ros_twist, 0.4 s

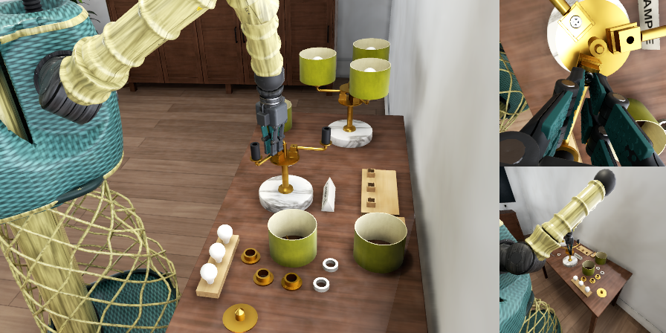R 581 -282 222, 0 -1 -100, 35 -94 1, 9. Base. Camera 0 -1370 937, 35 77 -53, 89 -46 -7

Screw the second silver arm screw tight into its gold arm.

twist: {linear: {x: 0.006, y: 0.036, z: 0.000}, angular: {x: 0.00, y: -0.01, z: -2.01}}
gripper: {position: 0.000}
cmd_vel: {linear: {x: 0.000, y: 0.000}, angular: {z: 0.000}}
